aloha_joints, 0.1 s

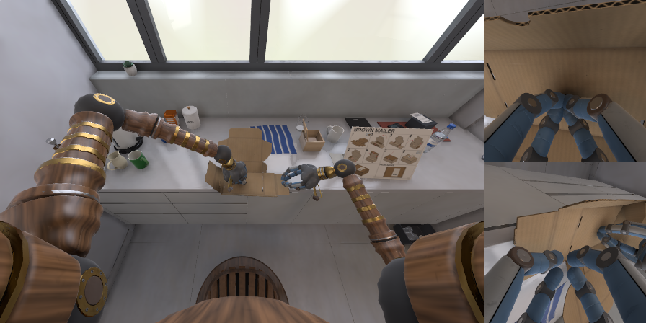R joints 93 38 -96 110 80 -78 -40, 568 -235 77, 19 72 -66, 51 50 70, 15, tips 0 -17 179, 17 0 178, 0 17 178, -17 0 178. L joints 25 91 -129 106 71 -35 37, 603 4 22, 10 -29 -95, -60 75 -29, 0, tips 0 6 178, 11 -2 180, 2 -11 181, -9 -3 179. Torso joints 390. Base. Head 0 52. Camera 109 -1 828, 62 0 -78, 0 -100 0
[0.439, 1.593, -2.253, 1.850, 1.246, -0.612, 0.653, 0.00, 0.000, 0.006, 0.178, 0.011, -0.002, 0.180, 0.002, -0.011, 0.181, -0.009, -0.003, 0.179, 1.621, 0.655, -1.671, 1.916, 1.404, -1.358, -0.695, 0.07, 0.000, -0.017, 0.179, 0.017, 0.000, 0.178, 0.000, 0.017, 0.178, -0.017, 0.000, 0.178, 0.390, 0.000, 0.000, 0.000, -0.001, 0.900]

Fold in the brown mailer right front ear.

[0.432, 1.576, -2.262, 1.828, 1.257, -0.602, 0.636, 0.00, 0.000, -0.019, 0.160, -0.029, 0.000, 0.149, 0.000, 0.032, 0.148, 0.030, -0.001, 0.148, 1.670, 0.677, -1.727, 1.946, 1.427, -1.346, -0.720, 0.08, 0.000, -0.017, 0.179, 0.017, 0.000, 0.179, 0.000, 0.017, 0.179, -0.017, 0.000, 0.179, 0.388, 0.000, 0.000, 0.000, -0.001, 0.900]
